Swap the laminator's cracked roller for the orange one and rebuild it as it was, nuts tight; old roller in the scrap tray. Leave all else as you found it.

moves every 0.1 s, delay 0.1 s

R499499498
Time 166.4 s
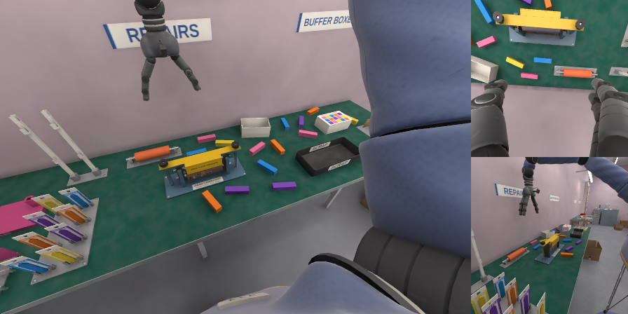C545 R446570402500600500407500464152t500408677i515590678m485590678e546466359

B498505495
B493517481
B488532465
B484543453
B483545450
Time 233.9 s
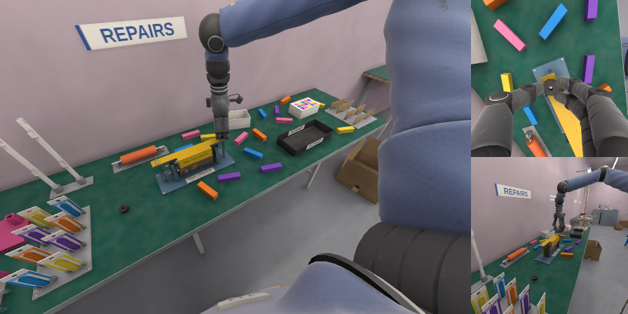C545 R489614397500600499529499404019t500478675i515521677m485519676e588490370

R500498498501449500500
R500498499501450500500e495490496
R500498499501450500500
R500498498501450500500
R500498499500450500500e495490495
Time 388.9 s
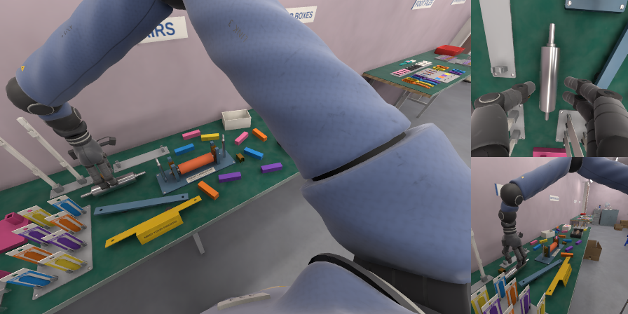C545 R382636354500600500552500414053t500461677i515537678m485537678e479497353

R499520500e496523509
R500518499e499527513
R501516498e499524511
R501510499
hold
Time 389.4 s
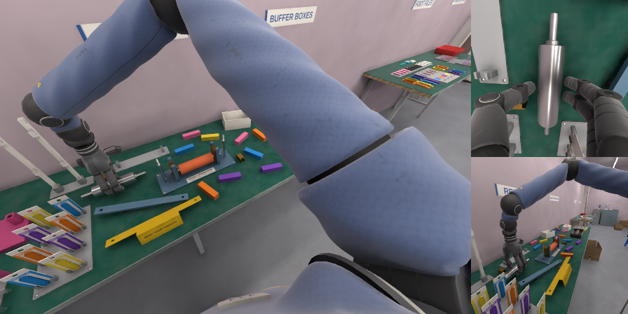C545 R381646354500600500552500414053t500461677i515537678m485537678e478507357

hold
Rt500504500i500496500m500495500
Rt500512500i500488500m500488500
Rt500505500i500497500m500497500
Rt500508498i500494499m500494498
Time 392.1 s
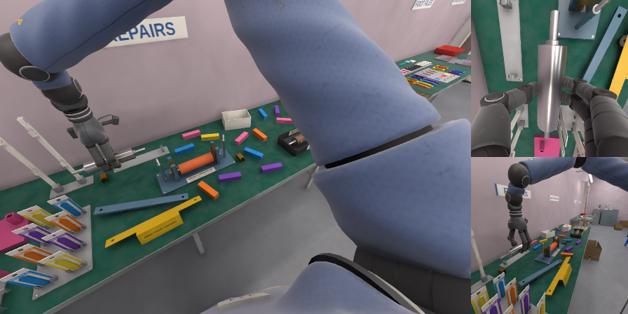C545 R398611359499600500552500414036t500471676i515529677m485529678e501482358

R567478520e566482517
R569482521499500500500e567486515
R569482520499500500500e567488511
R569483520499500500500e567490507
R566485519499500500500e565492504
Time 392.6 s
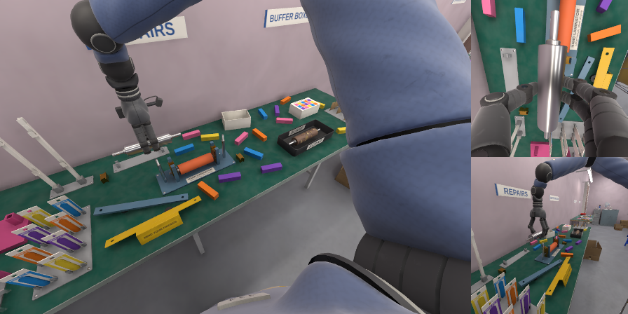C545 R433603370497600499552501414036t500471676i515529677m485529678e538474364

R559494517499500500500e556497503
R551505514e546504505
R539519511e531513509
R527529507e518518512
R515534504e506521513
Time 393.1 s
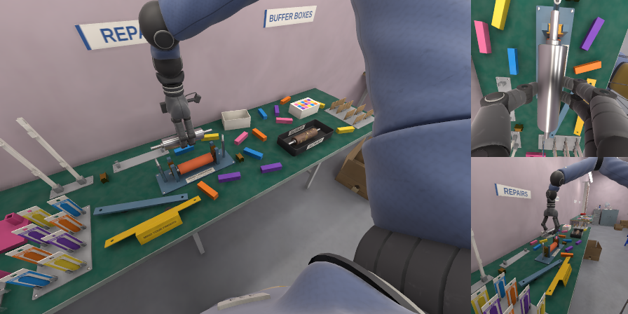C545 R456607377496600498552500415035t500471676i515529677m485529678e558475366

R508533501500500500500e499520512
R503526499e496517510
R500518498e496513508
R500508498e496508504
hold
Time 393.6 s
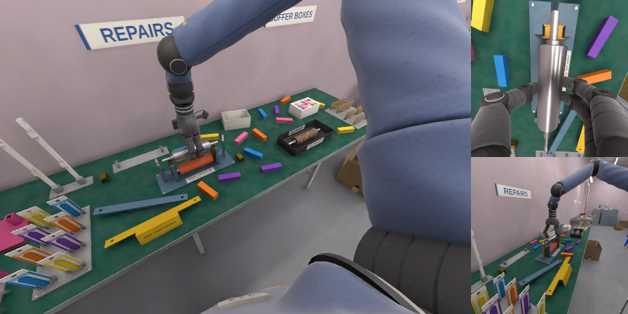C545 R459624378497600498552500415035t500471676i515529677m485529678e558485372

hold
hold
R499496499
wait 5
R499497499
hold
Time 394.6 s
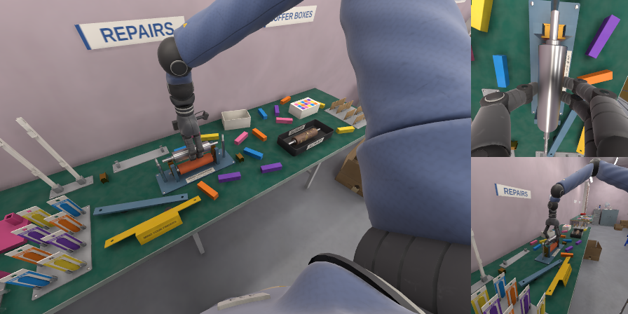C545 R459623378496600498552500415035t500471676i515529677m485529678e558485372

hold
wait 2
R500498498
R500501499
R500502499
R500502499
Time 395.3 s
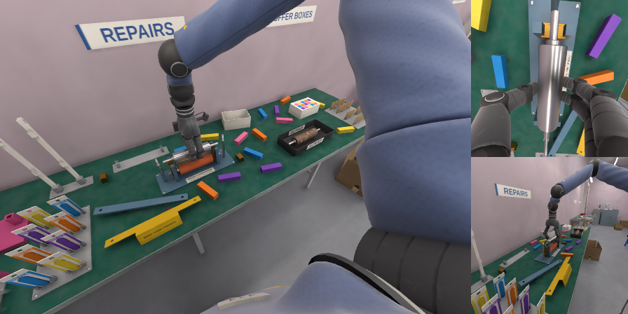C545 R459625378496600498552500415035t500471676i515529677m485529678e558486373

R500501499
R500501499
R500501499
R501501499500500499500
R502499500
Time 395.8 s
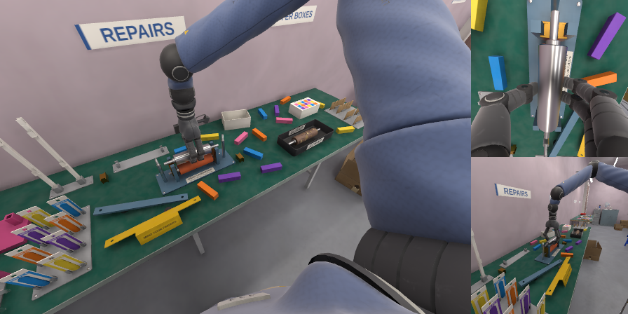C545 R460628378497600498552500415035t500471676i515529677m485529678e557487373

R502498500
R501499500501500499500
R500501499501500498500
R498501498501500498500
R498501498501500498500
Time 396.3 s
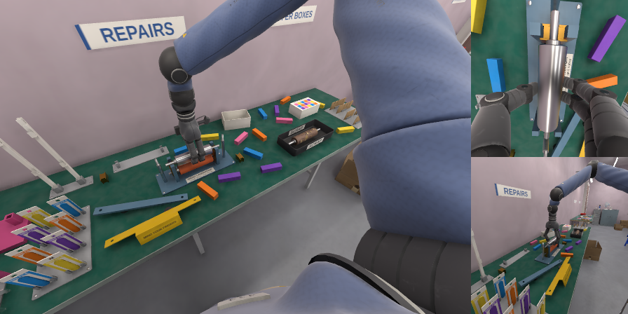C545 R460629378499600499552499415035t500471676i515529677m485529678e555488374

R499500498
R500500498e500510505
R500496499e501503501
R500496499e499499499
Re498499499
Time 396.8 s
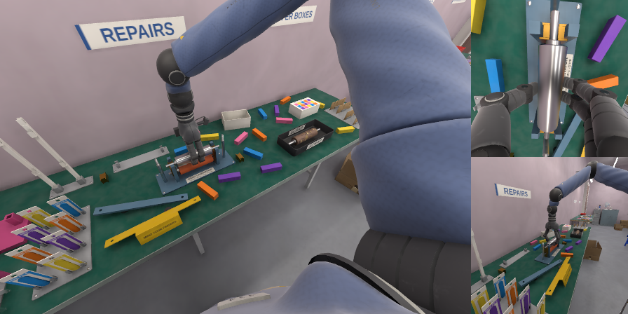C545 R460630378500600499552499415035t500471676i515529677m485529678e554488374

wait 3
R499499499t500515496i500487497m500487497
Rt500501500i500499500m500499500
Rt500499500i500501500m500501500
R500499499t500498500i500503500m500502500
Rt500497500i500503500m500503500
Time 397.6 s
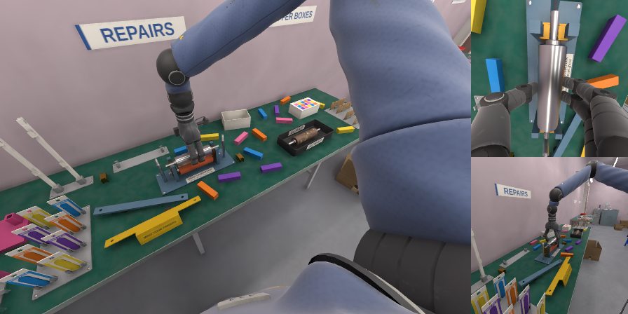C545 R460630378500600499552499415040t500468676i515531678m485531678e554488374

Rt500495500i500506500m500506500
Rt500494500
hold
hold
hold
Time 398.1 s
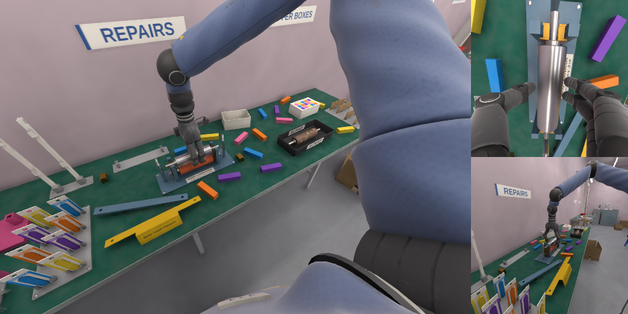C545 R460630378500600499552499415053t500462676i515537678m485537678e554488374

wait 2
R499488498
R499476498
R499467499501500500500e506482490
R499463499e505479488
R494458498e502479487
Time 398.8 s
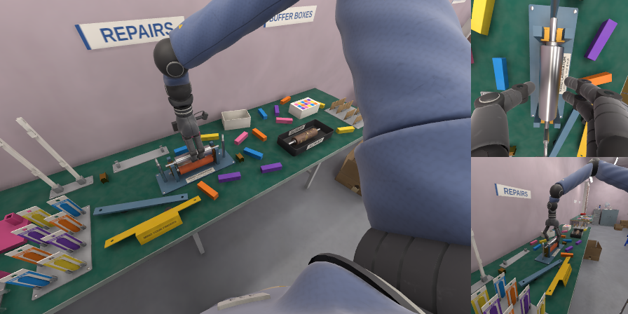C545 R460620378500600500552500415053t500462676i515537678m485537678e556481370

R487456498e497480487
R475462496e485484489
R465472494t500504500i500496500m500496500e472489492
R452488492501500500500t500506499i500495499m500495499e458498496
R441500490t500503500i500497500m500497500e447505499
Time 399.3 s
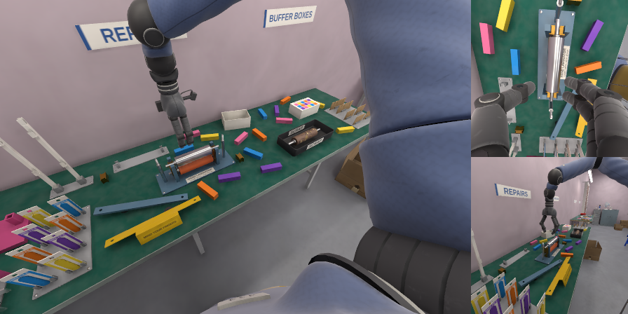C545 R448602377500600500552500414049t500463676i515535678m485535678e546473364

R435510488t500508499i500494499m500494499e439513500
R432514488501500501500t500515496i500488497m500488497e437517499
R430517487t500499501i500501501m500501501e435520496
R430517487502500502500e435521492
R430516487m500507502e436523489
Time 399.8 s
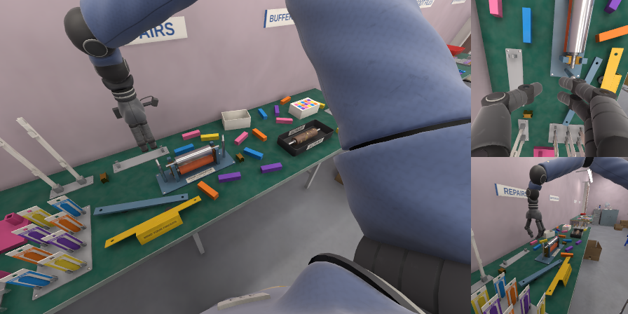C545 R414609371500600501552501415034t500472675i515528677m485528677e512480361

R430516488502500502500e437525486
R431516488e437526483
R432518489502500502500t500499500
R440522490
R450529491
